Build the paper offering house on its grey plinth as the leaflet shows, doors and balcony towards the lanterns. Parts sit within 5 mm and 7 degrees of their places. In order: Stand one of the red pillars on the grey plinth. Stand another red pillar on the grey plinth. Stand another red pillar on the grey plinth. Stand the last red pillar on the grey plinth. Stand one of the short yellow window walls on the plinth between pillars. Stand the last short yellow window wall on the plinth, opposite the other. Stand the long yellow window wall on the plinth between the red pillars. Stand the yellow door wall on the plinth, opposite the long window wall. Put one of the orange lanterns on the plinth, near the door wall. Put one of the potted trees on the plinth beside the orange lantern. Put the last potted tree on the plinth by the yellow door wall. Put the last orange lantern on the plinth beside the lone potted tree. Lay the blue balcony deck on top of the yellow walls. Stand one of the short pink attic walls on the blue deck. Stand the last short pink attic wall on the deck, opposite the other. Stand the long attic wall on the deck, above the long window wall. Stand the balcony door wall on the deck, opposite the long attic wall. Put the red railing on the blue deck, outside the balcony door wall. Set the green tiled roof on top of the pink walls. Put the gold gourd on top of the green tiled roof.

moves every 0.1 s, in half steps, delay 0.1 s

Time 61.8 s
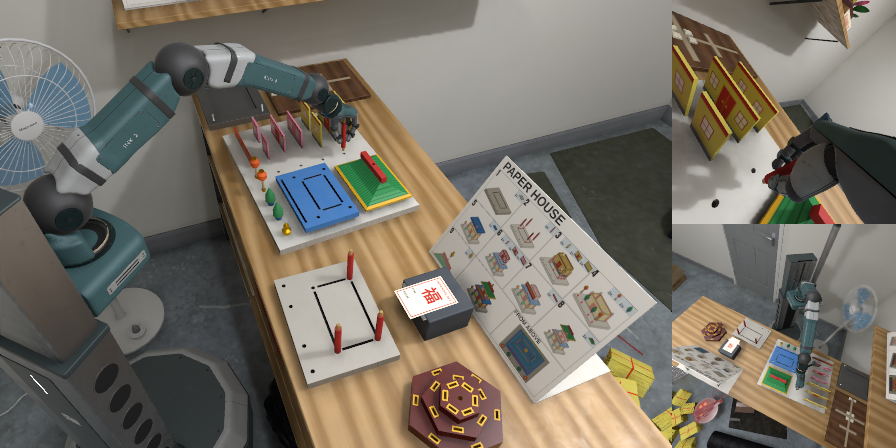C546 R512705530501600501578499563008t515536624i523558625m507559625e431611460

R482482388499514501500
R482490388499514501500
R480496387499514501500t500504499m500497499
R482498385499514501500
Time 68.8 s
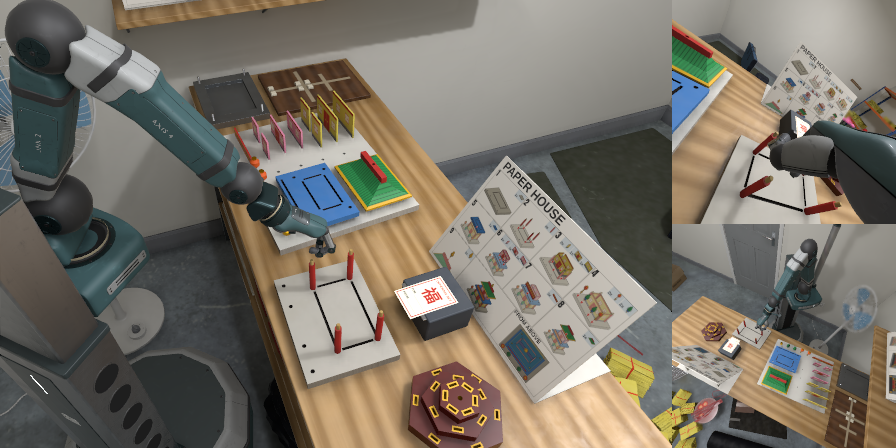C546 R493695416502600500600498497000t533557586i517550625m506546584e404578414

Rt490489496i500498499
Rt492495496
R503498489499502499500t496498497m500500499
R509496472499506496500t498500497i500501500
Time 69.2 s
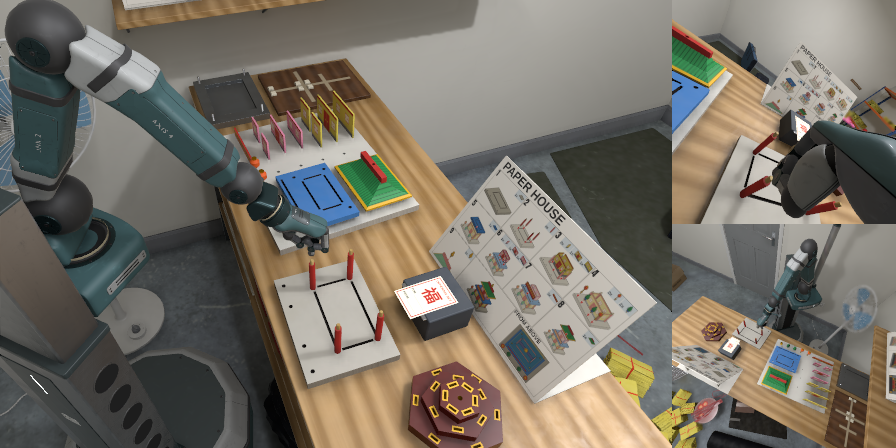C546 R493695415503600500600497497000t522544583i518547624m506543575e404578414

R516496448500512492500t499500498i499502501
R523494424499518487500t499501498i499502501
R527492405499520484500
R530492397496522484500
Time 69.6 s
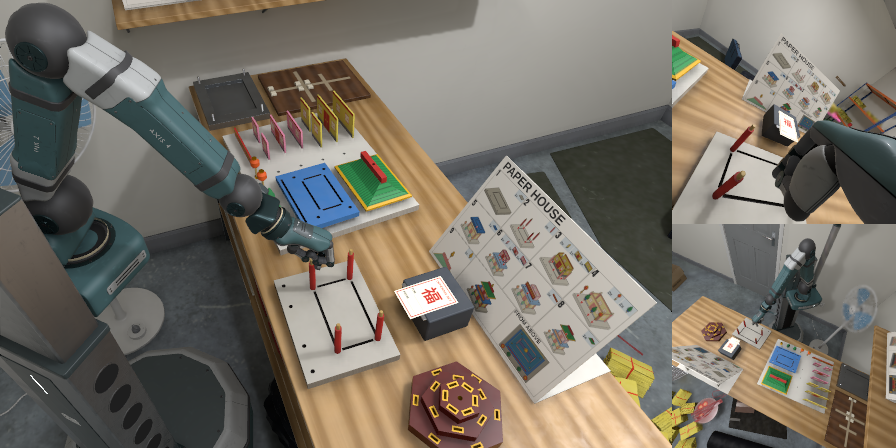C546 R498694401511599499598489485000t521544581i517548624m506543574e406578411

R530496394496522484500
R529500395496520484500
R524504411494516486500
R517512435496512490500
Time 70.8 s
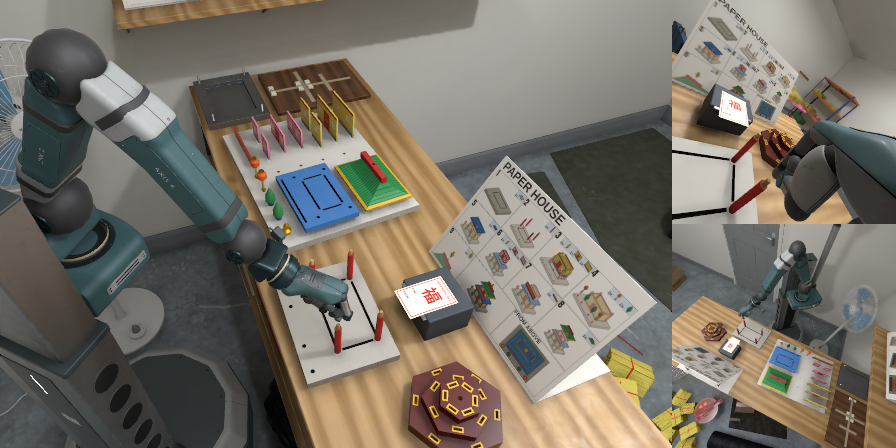C546 R506696375523597492592475469000t521544581i517547624m506543574e414583402

R501516499
R500510500
R500508500
R500506500
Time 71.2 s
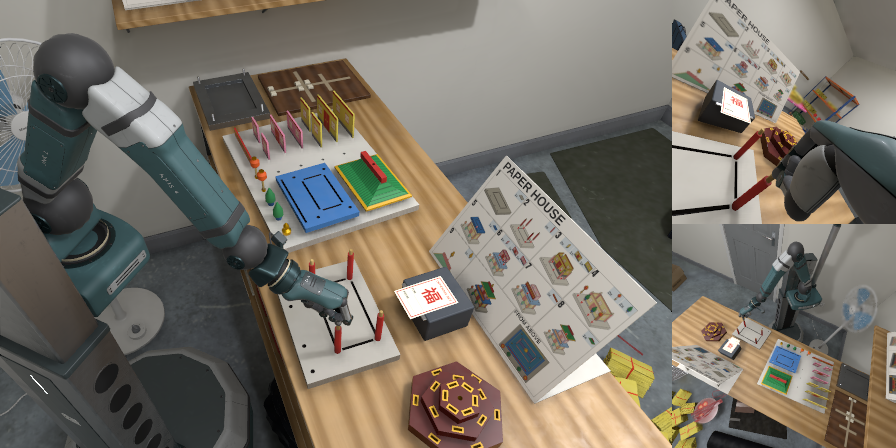C546 R506699375523597492592475469000t521544581i517547624m506543574e416584401

R500504500
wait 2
R500494500
R500484500
R500476500
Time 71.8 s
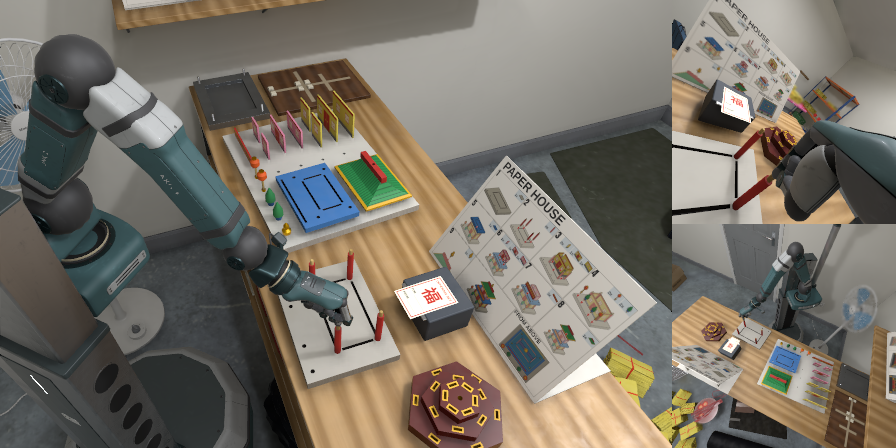C546 R506698375523597492592475469000t521544581i517547624m506543574e415584402

R499478501
R500486500
hold
hold
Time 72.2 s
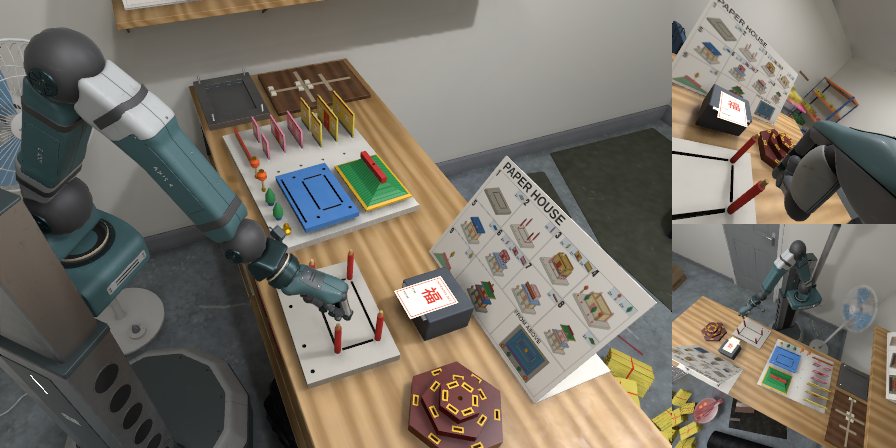C546 R506694375523597492592475469000t521544581i517547624m506543574e413582403

hold
Rt500500502i500504501m500500501
Rt500500514i498518504m499501511
Rt497484536i501538504m499514534
Rt495456541i505550501m499544547
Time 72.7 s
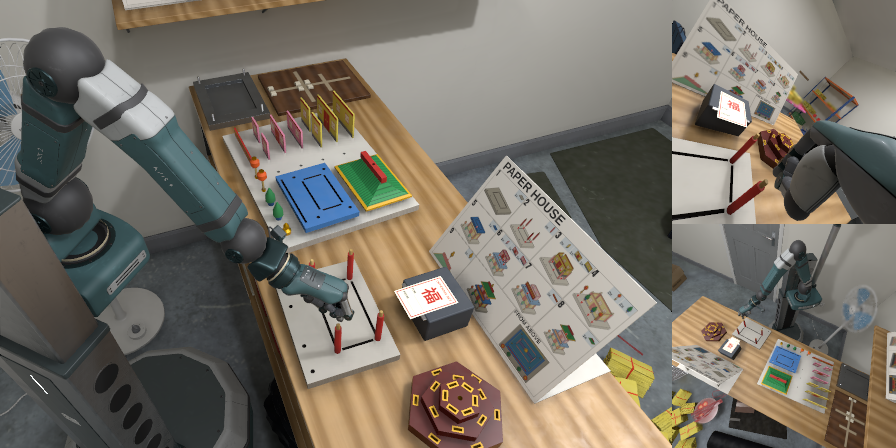C546 R506694375523597492592475469000t520543597i516562628m505545589e413582403

Rt495446526i507542497m500557537
Rt498461508i504522497m501542516
Rt499480498i503512496m501524501
Ri502506498m501511499
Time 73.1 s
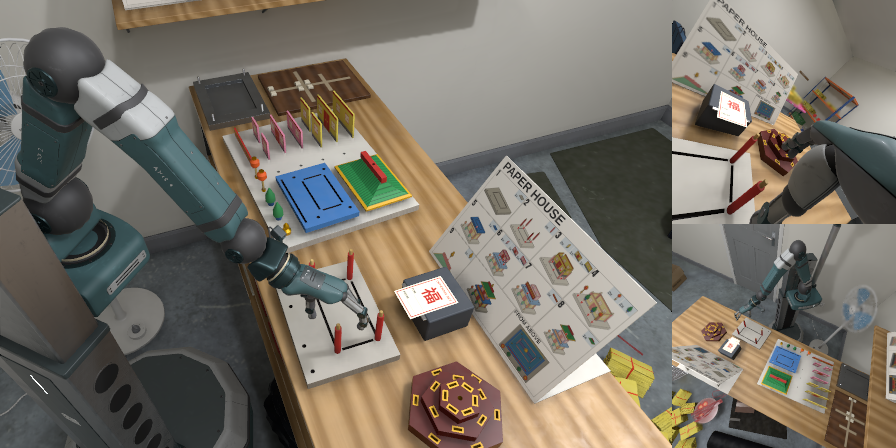C546 R506694375523597492592475469094t516491624i522601626m506599625e413582403

Rm501507500
hold
hold
R499494513
R497486528503496500500t500502501i500498501m500499500
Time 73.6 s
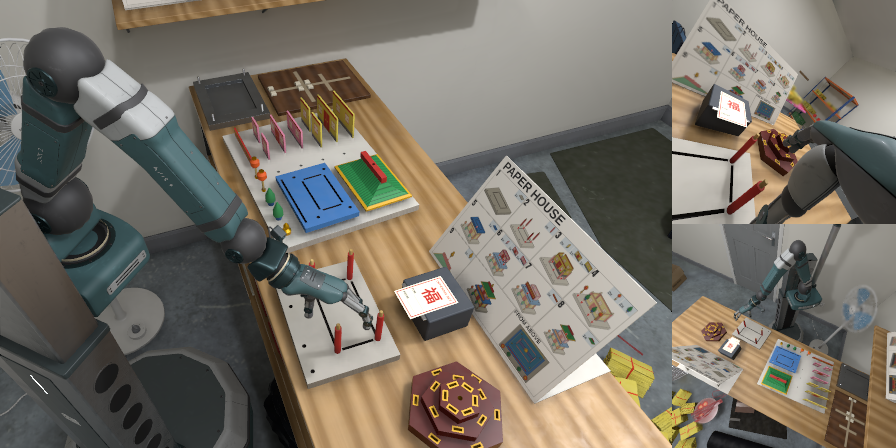C546 R506694375523597492592475469096t515488623i524606624m507606625e412582403

R493484555504492499500t500516501i500484501m500488500
R491486585506488500500i500485501
R491492602508486500500t500512501i500488500m500488500
R491496610508484500500i500490500m500488500
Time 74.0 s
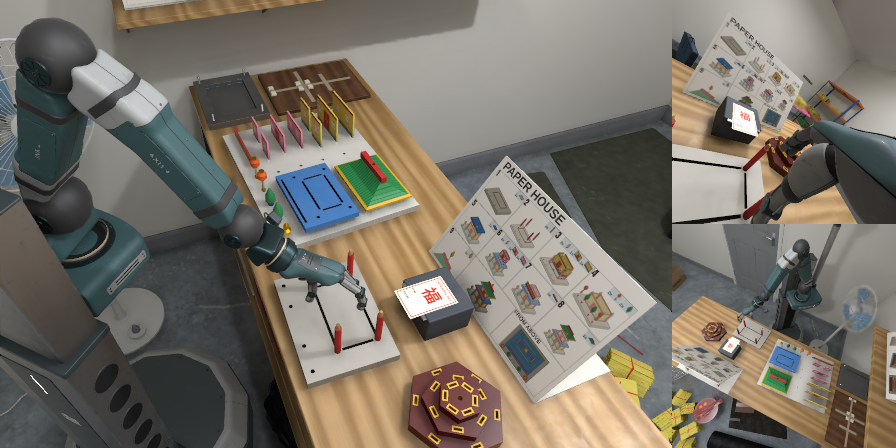C546 R504691389524597497594476475078t515500624i524591625m507596625e408580408

R490500615508482500500t500501499i500488500m500488500
R490502615510482501500t500500498i500489500m500488500
R490502615510482501500t500506499i500488500m500488500
R491502616510482501500t500508499i500488500m500488500
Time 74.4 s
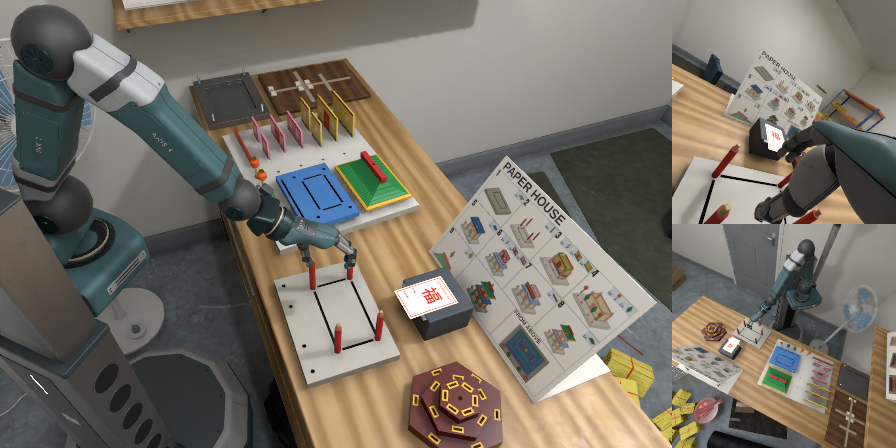C546 R502691412523597506596478485060t515504625i524579626m507581625e406578414

R490502617510482501500t500509500i500487500m500488500
R490502617508482503500t500511500i500494500m500488500
R490502617508480503500t500511500i500494500m500495500
R490502620508482503500t500511500m500495500
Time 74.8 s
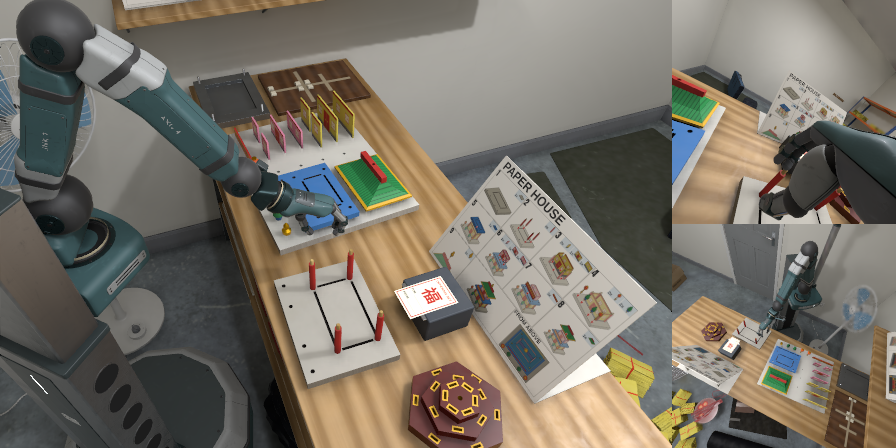C546 R500692436521597514598480497035t515516625i524566626m507566626e406579419

R490502620510482504500t500512500m500497500
R488504619508482506500t500501499i500498499m500498499
R490504617507482504500t501504499i499497499m500496499
R490502617508484503500t500502500i500499500m500499500
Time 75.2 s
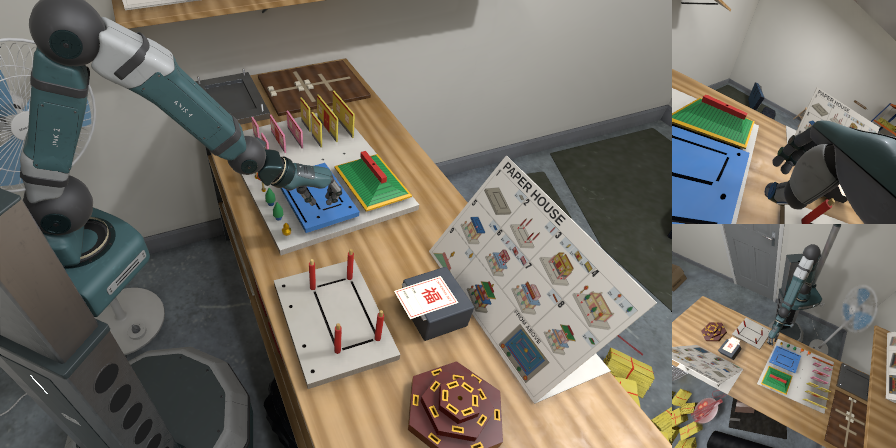C546 R498692460515596522598482509022t515526624i524562625m507563625e408580426

R488502619510484504500t500507500i500498500m500498500
R487502617508484506500
R487502617507486504500t500503500i500501500m500501500
R488502616507486504500
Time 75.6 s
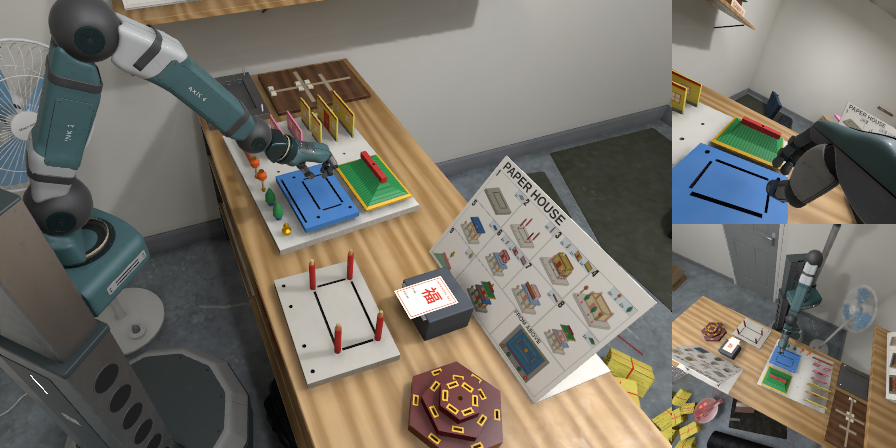C546 R496693484509595528597485519014t515532624i524560625m507561625e411583434

R488502616506486506500
R488502616507488507500
R488504616507490507500
R488504616506490506500
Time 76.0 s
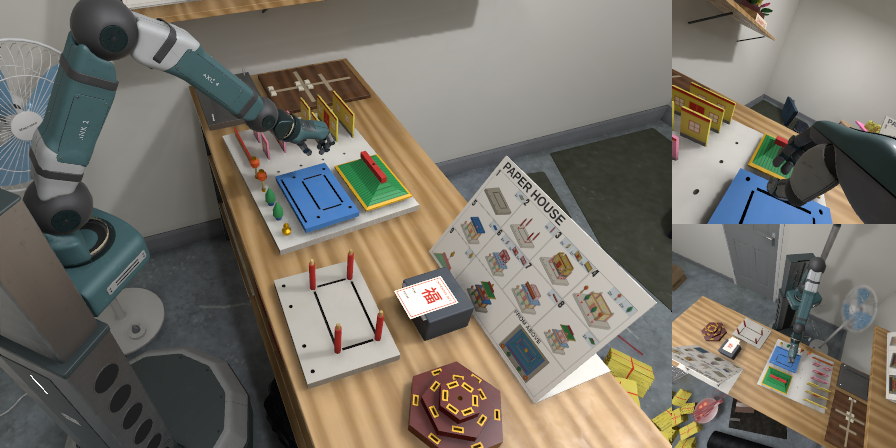C546 R493693508502594533595488527015t515532624i524562625m507562625e415588444

R488502616506490506500
R488502616506490506500
R487502615506492506500
R488502613506494506500
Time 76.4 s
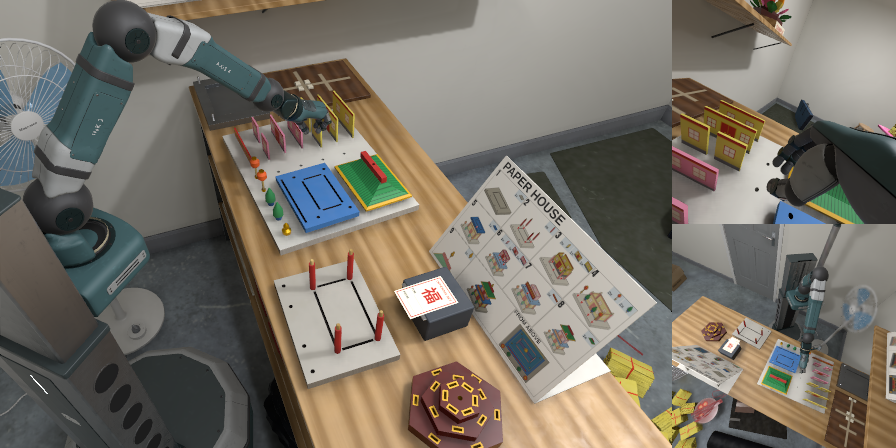C546 R491694532495593536594492534015t515532624i524562625m507562625e417595455

R488504613506494506500
R488504613506494506500
R490508612506494506500
R490510609506496506500
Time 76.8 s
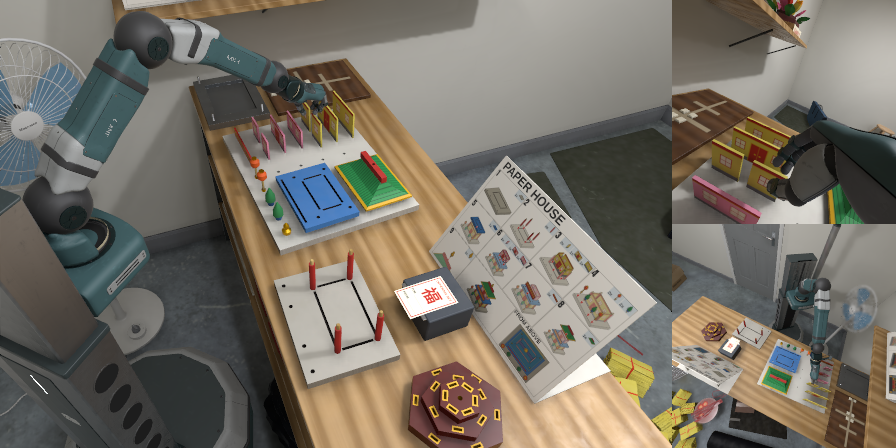C546 R489695556489592538592495538015t515532624i524562625m507562625e420606466

R491514590504496504500
R496518564503498503500
R498516535
hold
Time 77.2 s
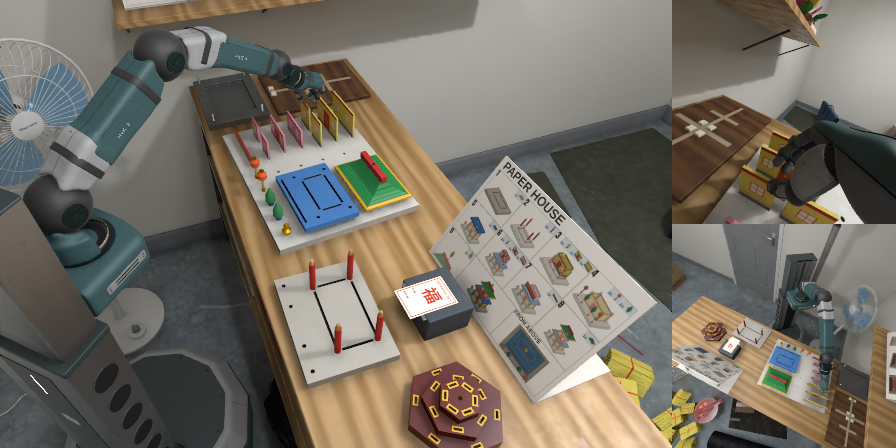C546 R487698573485591540591498540015t515532624i524562625m507562625e421617474

hold
hold
R500504500
R499522501500500500500
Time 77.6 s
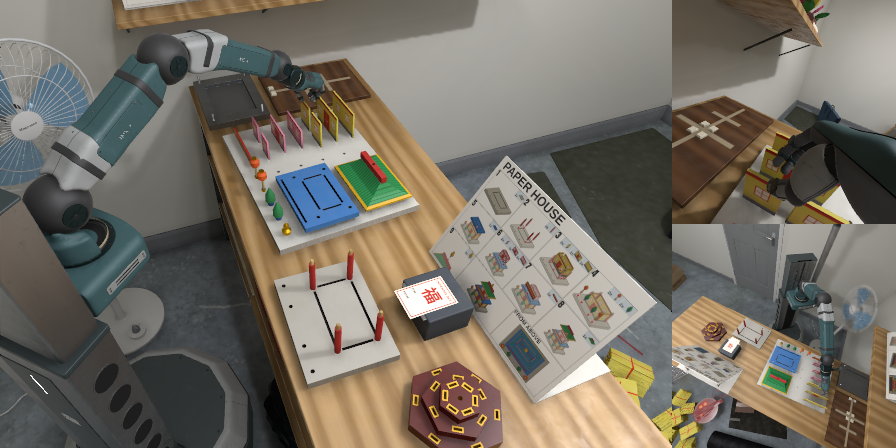C546 R487699574485590540591497540015t515532624i524562625m507562625e421617474

R497542500
R497562497
R497572497
R499562499
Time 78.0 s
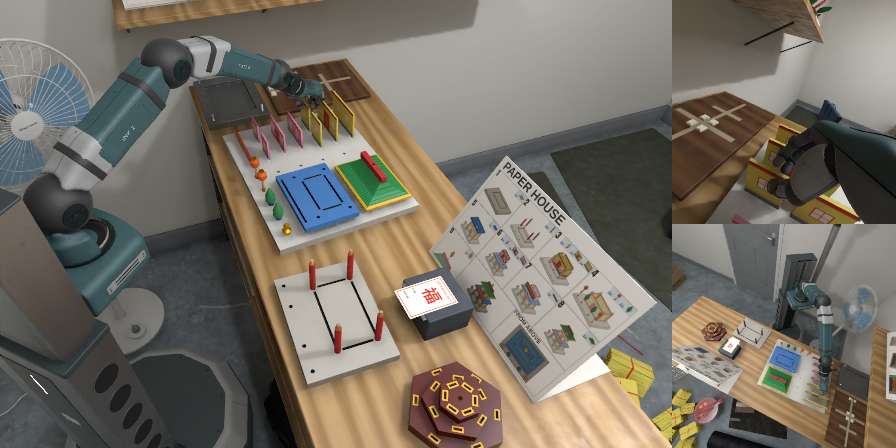C546 R486709574485590540591497541016t515532624i524562625m507562625e423622477

R500542500
R499520499
hold
hold
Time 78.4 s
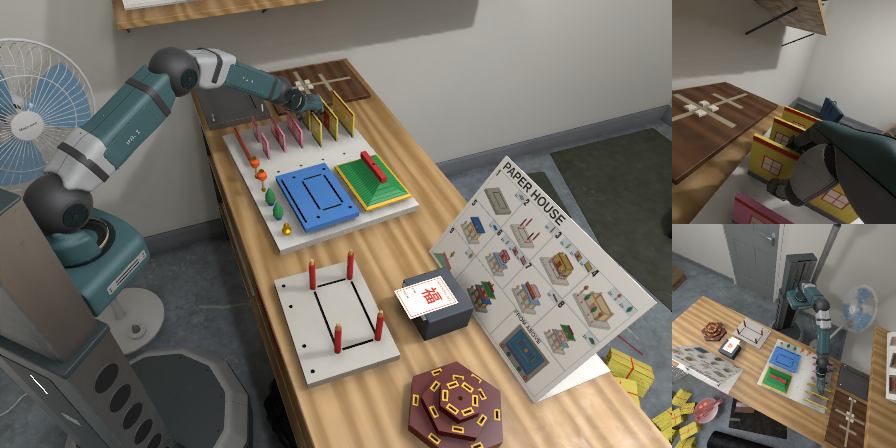C546 R486717574485590540591497541016t515532624i524562625m507562625e424625478

Rt500504500i500495500m500495500
hold
Rt500504500i500495500m500495500
Rt500504500i500495500m500495500
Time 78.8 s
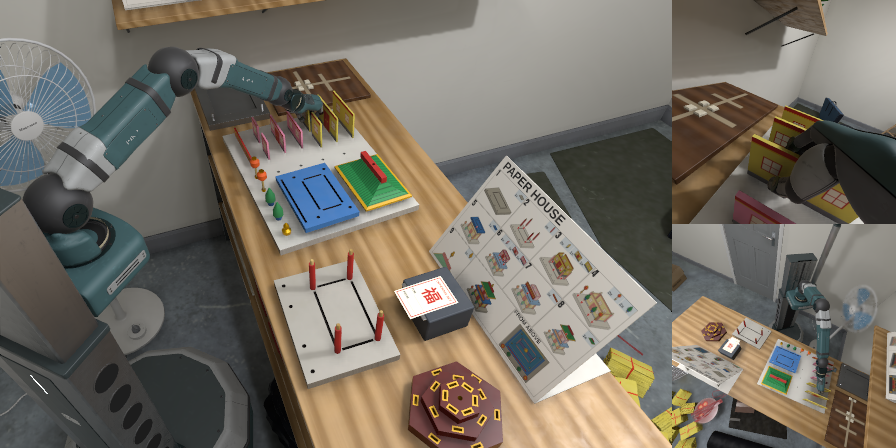C546 R486716574485590540591497541007t515535624i524557625m507558625e424625478

Rt500504500i500495500m500495500
Rt500504500i500498500m499500500
Ri499500499
Rt500501499i499498499m500498499
hold
